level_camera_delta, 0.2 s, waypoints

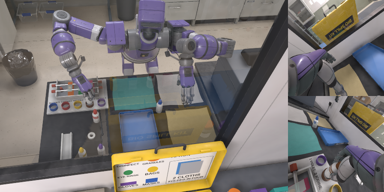R -253 1073 896, 2 100 -2, 69 -3 -72, 28, tips 15 23 124, 24 66 125, 6 66 125, -11 43 56. L 222 907 794, 0 100 0, -16 0 99, 96, tips 15 12 123, 21 -106 124, 4 -106 125, -13 -107 122. Base. Camera 1169, 4 76 64, 100 -5 0

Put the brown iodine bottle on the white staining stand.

R500502499500500500485t501512498i499494498m500495498r500500500
